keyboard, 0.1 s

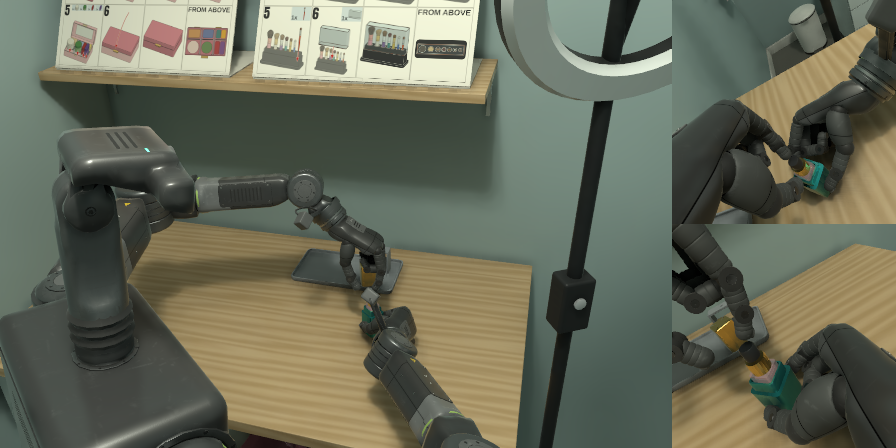R 35 788 990, -51 50 70, 81 0 59, 16, tips 15 26 124, 15 69 125, 7 45 63, -10 43 55, -22 42 51. L 23 703 998, 4 99 -13, -98 6 19, 11, tips 15 -29 124, 15 -65 126, 6 -45 73, -10 -41 65, -22 -40 59. Base. Camera 1616, -2 49 87, 100 5 0

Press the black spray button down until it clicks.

R> x15 L> a1 x1 little 1 0 1
